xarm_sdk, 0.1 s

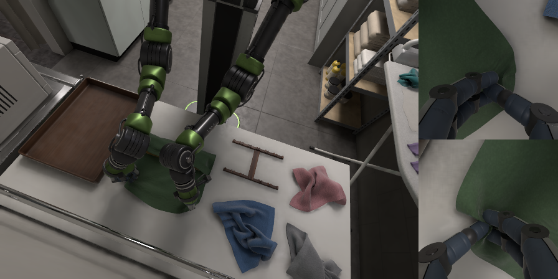R 714 -115 885, -1 1 -100, -71 71 2, 0, tips 0 -7 146, 12 2 147, -12 4 147. L 710 111 886, -1 -2 -100, 71 71 -2, 0, tips 0 3 142, 12 2 145, -12 1 145. Base. Camera 864 177 1628, -48 -8 -87, -32 94 9
right.set_servo_cartesian([713.8, -114.8, 885.3, 179.1, -0.1, -134.9])
right.set_gripper_position(0)
right.move_thumb(0.0, -7.5, 145.5)
right.move_index(11.5, 2.4, 147.5)
right.move_middle(-11.5, 3.7, 146.7)
left.set_servo_cartesian([710.1, 110.9, 885.6, -179.0, 0.3, 135.1])
left.set_gripper_position(0)
left.move_thumb(0.0, 3.2, 142.1)
left.move_index(11.5, 2.1, 145.1)
left.move_middle(-11.5, 1.4, 145.4)
base.move(0.0, 0.0, 0.0)

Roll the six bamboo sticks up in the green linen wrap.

right.set_servo_cartesian([711.2, -117.0, 898.3, 179.1, -0.1, -134.9])
right.move_thumb(0.0, 19.7, 129.2)
right.move_index(11.5, -20.7, 134.9)
right.move_middle(-11.5, -17.8, 135.3)
left.set_servo_cartesian([707.1, 113.5, 897.6, -179.0, 0.2, 135.1])
left.move_thumb(0.0, -14.6, 131.5)
left.move_index(11.5, 19.2, 135.0)
left.move_middle(-11.5, 18.2, 135.3)
base.move(-0.1, 0.1, 0.0)
